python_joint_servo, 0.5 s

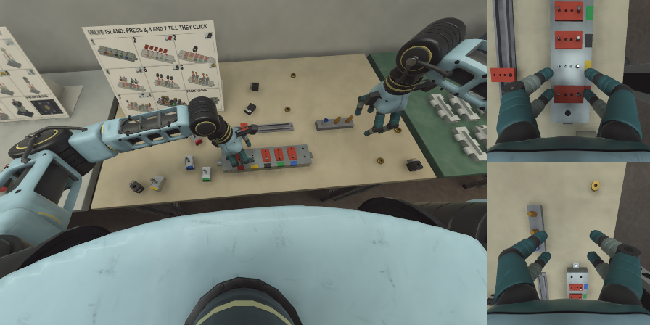R joints 99 87 -100 119 -101 96 32, 388 -419 165, 0 -22 -98, -100 0 0, 60, tips 19 -38 131, 19 38 131, -19 38 131, -19 -38 131. L joints 62 33 -83 116 68 -68 81, 361 -32 71, 0 -42 -91, -100 0 0, 44, tips 19 30 131, 19 -30 131, -19 -31 131, -19 31 131. Torso joints 715. Base. Camera 112 -7 571, 39 -4 -92, -9 -100 0
right.servo_j([1.734, 1.515, -1.744, 2.080, -1.757, 1.673, 0.551])
right.gripper.move(0.060)
right.move_thumb(0.019, -0.038, 0.131)
right.move_index(0.019, 0.038, 0.131)
right.move_middle(-0.019, 0.038, 0.131)
right.move_ring(-0.019, -0.038, 0.131)
left.servo_j([1.077, 0.567, -1.448, 2.030, 1.194, -1.185, 1.415])
left.gripper.move(0.044)
left.move_thumb(0.019, 0.030, 0.131)
left.move_index(0.019, -0.030, 0.131)
left.move_middle(-0.019, -0.031, 0.131)
left.move_ring(-0.019, 0.031, 0.131)
torso.move(0.715)
base.move(0.000, 0.000, 0.000)

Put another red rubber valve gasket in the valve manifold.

left.servo_j([1.069, 0.566, -1.453, 2.018, 1.189, -1.175, 1.404])
left.move_middle(-0.019, -0.023, 0.130)
left.move_ring(-0.019, 0.023, 0.130)
